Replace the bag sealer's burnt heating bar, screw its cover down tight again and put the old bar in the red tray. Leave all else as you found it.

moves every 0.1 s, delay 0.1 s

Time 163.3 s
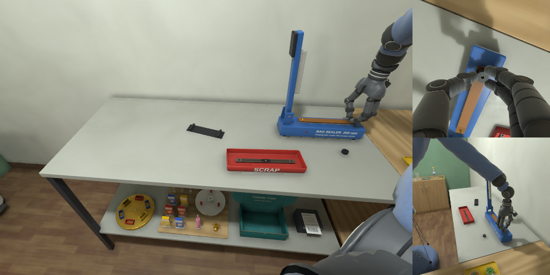C541 R664622426500600500508500400013t500481676i515515678m485518678e631470333

R500498499499554500500
R500498498499554500500
R500498498500555500500
R500498498500555500500e523525495
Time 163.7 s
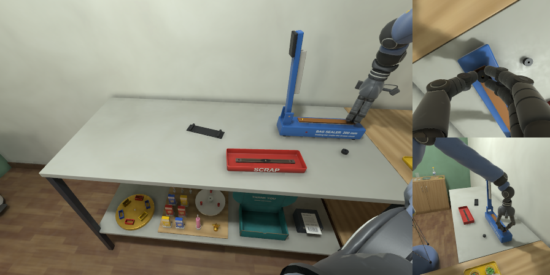C541 R664622425500600500433500426013t500482676i515515678m485518678e643477328

R500498498500555500500
R500498499500555500500
R499498499500554500500
R500498499500553500500e517527498
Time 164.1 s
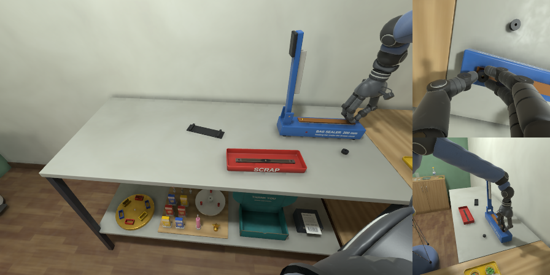C541 R665622425500600500400500499013t500482676i515516678m485519678e654487323

R500498499500553500500
R499498499500553500500
R500498499500552500500
R500498499500552500500e512525501
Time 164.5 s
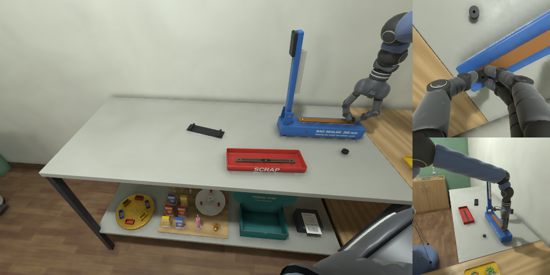C541 R664622424500600500429500570013t500482676i515516678m485518678e662497319

R500498499500550500500t500507497i500494498m500494498
R500497500500534500500t500503499i500497499m500498499e504513503
R501497500500516500500t500499500i500501500m500501500e498502505
R501497499500503500500t500498500i500502500m500502500
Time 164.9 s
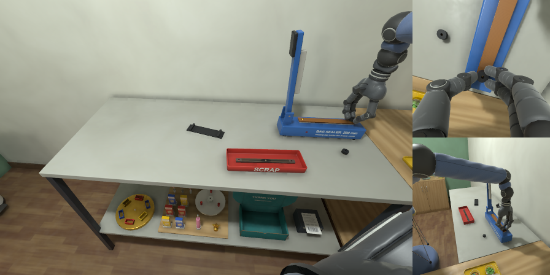C541 R663622424499600500488500599013t500481676i515516678m485518678e666504318

R501497499500495499500t500497500i500504500m500504500
R502497499501477499500t500497500i500504500m500505500
R502498499501459500500t500493500i500510500m500506500e488483507
R501498499500450500500i500510500
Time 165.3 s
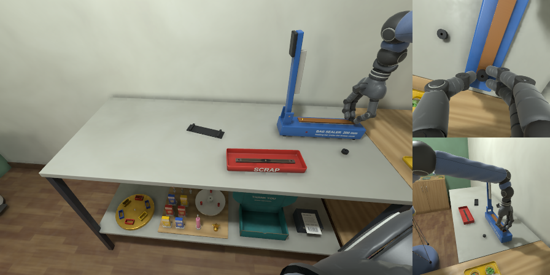C541 R664622424500600500478500597020t500478677i515519678m485522678e665502318

R500497500500448499500i500507500
R500498500501447500500i500502500
R500498500501446500500i500499500
R500498499500445500500
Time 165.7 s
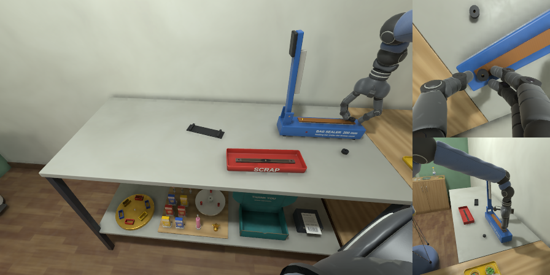C541 R664622425500600500416500555032t500472677i515528678m485526678e658491321

R499497500500445500500e477480515
R499498500501445500500
R499498500501445500500
R499498499501446500500
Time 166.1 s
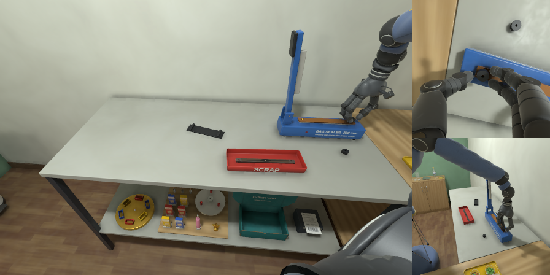C541 R664622425500600499401500486032t500472677i515527678m485526678e648481325

R499498499500446500500
R499498499500445500500e473486518
R498498499501445500500
R498497499501446500500
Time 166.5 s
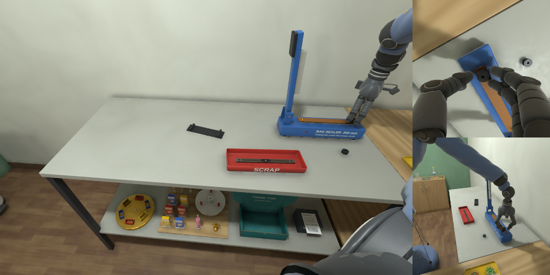C541 R664622426500600499442499418032t500472677i515527678m485526678e637473331

R498498499501446500500
R498498499501445500500
R499498498501445500500t500502500i500499500m500498500
R499498498500446500500t500505500i500495500m500495500
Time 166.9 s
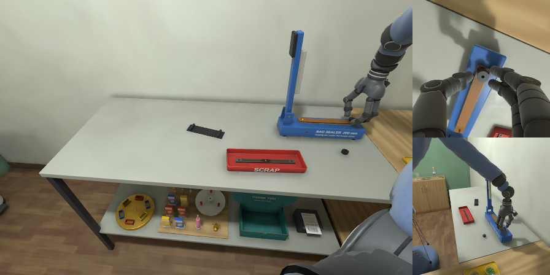C541 R664622426500600500530500405032t500472677i515527678m485526678e626467337

R499499498500446500500t500505500e472501522
R499499498501445500500t500505500i500495500m500495500
R499499497501446500500t500505500i500495500m500495500
R499498497500462500500t500505500i500495500m500495500
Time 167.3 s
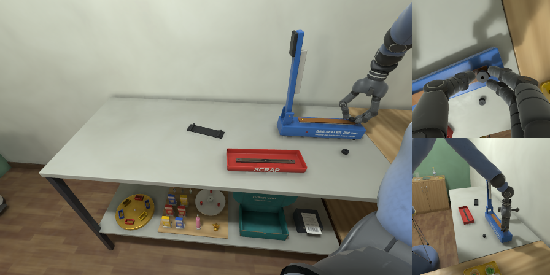C541 R664622425500600500586500448023t500476677i515523678m485522678e612464344

R499498498500484500500t500501500i500495500m500500499
Ri500495500m500501500
Rt500504498i500498499m500497499
Rt500508497i500497498m500494498
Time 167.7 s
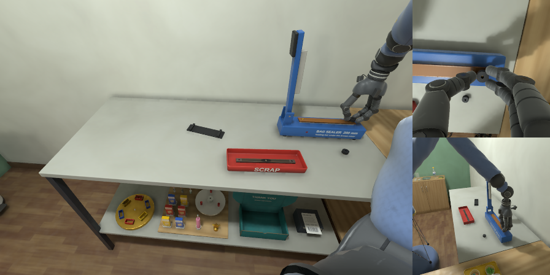C541 R664622425500600500600500490018t500479677i515518678m485520678e608464347

R499499499500516500500t500507498i500499499m500495499
R500498500500538500500t500507498i500498499
R501498500500552500500t500507498i500497499m500494499
R501498500500555500500t500508497i500495498m500493498
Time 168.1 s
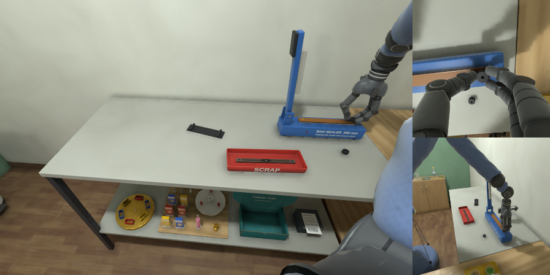C541 R664622425500600500594500465016t500480677i515518678m485519678e612464345

R500498500501555500500t500510496
R500498500501555500500t500511496i500494498m500492497
R500498499500554500500m500491497
R501498499500554500500e527517493
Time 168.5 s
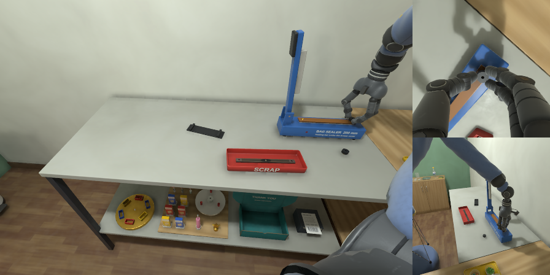C541 R664622426500600500547500412014t500481676i515517677m485519678e625467337

R500498499500555500500
R500498499500555500500
R500498499500554500500
R500498498500554500500
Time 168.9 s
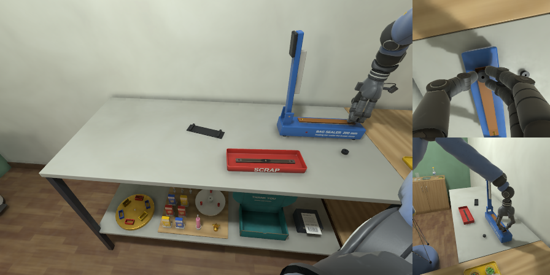C541 R664623426500600500467500406014t500481676i515517677m485519678e637473331

R500498498500555500500e524524494
R500498499500555500500
R499498499500555500500
R499498499500555500500m500490496
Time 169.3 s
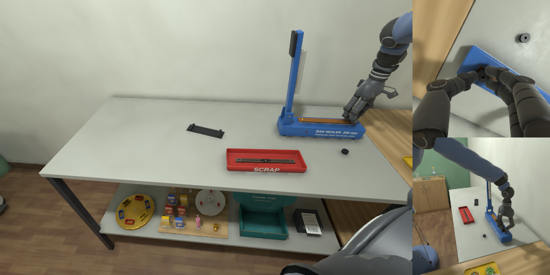C541 R665622425500600500405500469014t500482676i515517677m485519678e648481325

R499498499500555500500e520527497
R499498499500555500500
R499498499500554500500
R499498500500553500500
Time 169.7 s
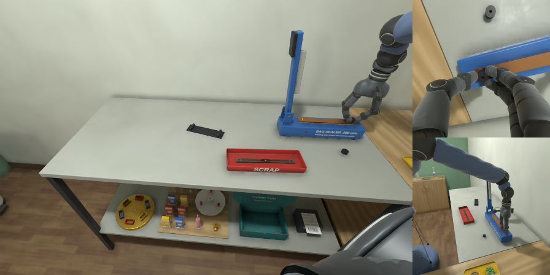C541 R664623425500600500412500548014t500481676i515517677m485519678e658491321

R500498500500552500500e513526500
R500498500500552500500
R500497500500541500500t500505498i500497499m500495499
R500497500501523500500t500501500i500501500m500500501
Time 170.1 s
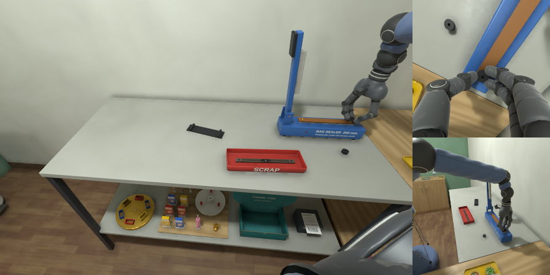C541 R664623425500600499472500596014t500481676i515517677m485518678e664501319

Rt500499500i500502500m500502500
R501497499500499499500t500498500i500503500m500503500
R501497499500485499500t500497499i500504500m500504499
R501498500500465500500t500493499i500508500m500507500e489486508
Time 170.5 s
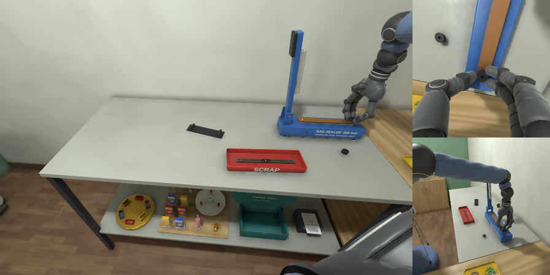C541 R664622425500600500491500600018t500478677i515518677m485520678e666504318

R501498499500452500500t500494500i500508500m500505500
R501497499500448500500
R500497500501447500500i500502500
R501498500501446500500m500501500e482480510
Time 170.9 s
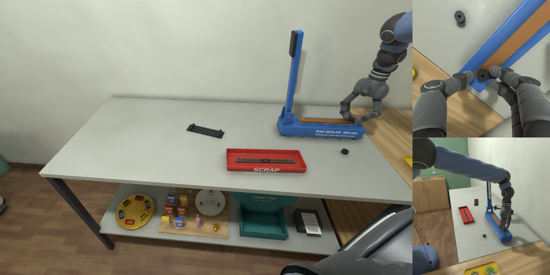C541 R664622425500600499442501582030t500473676i515525677m485525678e660496320

R500498500501446500500i500500501
R499498499500446500500
R499498499500445500500
R499498500501445500500e477482514
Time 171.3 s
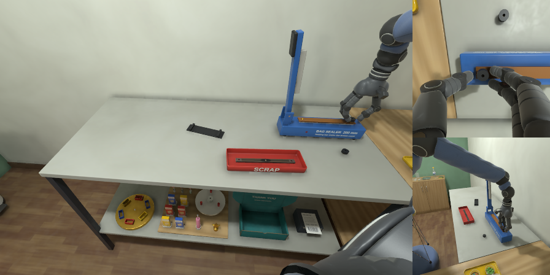C541 R664622425500600499400500505032t500472677i515527678m485526678e652485324

R499498500501445500500
R499497500501446500500
R499498500501446500500
R499498499501446500500
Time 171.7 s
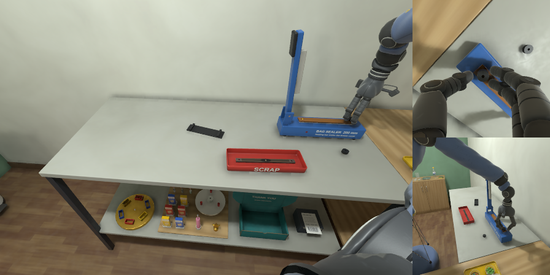C541 R664622426500600499428500430032t500472677i515527678m485527678e642476329

R498498499501445500500
R498498499500445500500
R498498498500445499500
R498498498501446500500e473493519
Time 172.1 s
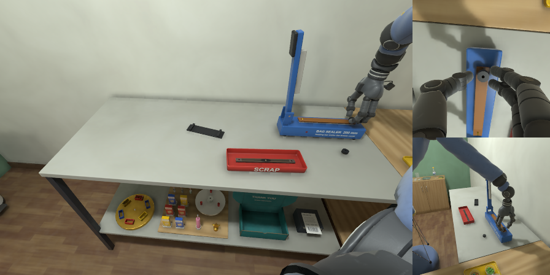C541 R664622426500600500492500400032t500472677i515527678m485527678e630469335

R498498498501446500500t500505500i500494500m500495500
R499498498501446500500
R499499498500445500500t500505500i500494500m500495500
R499499497500445500500t500505500i500494500m500495500
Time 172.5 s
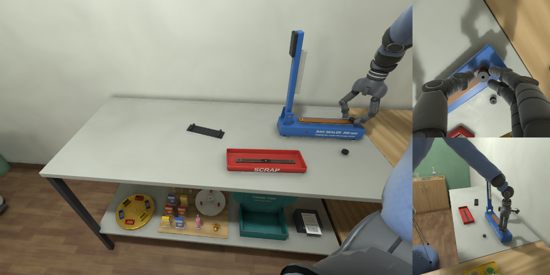C541 R664622426500600500574500433025t500475677i515523678m485523678e617465341

R499499497500454500500t500505500i500494500m500495500
R500498498500475500500t500505500i500494500m500499500
Rt500501500i500497500m500501500
Rt500504498i500496498m500496498
